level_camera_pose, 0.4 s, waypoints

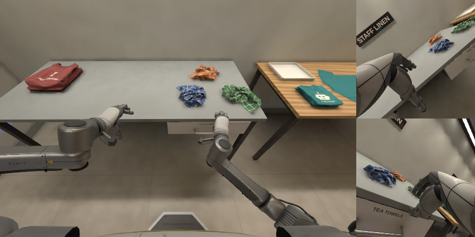R 217 580 482, 15 74 65, 23 -67 71, 42, tips 14 22 134, 25 80 135, 7 80 135, -11 81 132. L -235 469 377, 7 94 34, -19 34 -92, 104, tips 9 10 133, 25 -110 136, 7 -113 135, -12 -113 131. Base. Head 0 49. Camera 1446, 0 75 66, 100 0 0
R554645371515574565523433571042t500500500i500500500m500500500r500500500 L441617344507594534481534408104t500500500i500500500m500500500r500500500 B500500500 E500500

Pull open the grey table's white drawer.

R552677365499570572499428570042i500499500m500499500r500499500 Li500497499m500499500
